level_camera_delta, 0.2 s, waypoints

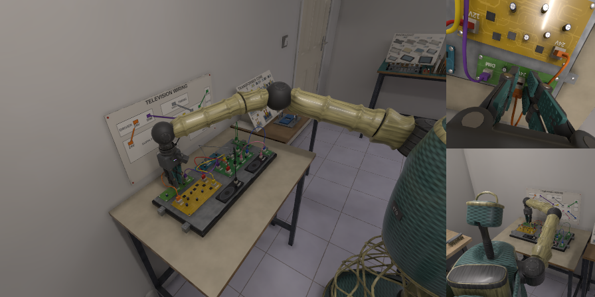R -246 633 727, 1 100 0, -61 1 -80, 17. Base. Camera 718, -4 55 83, 100 7 0

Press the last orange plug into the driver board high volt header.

R506499495500500500491 B500500500
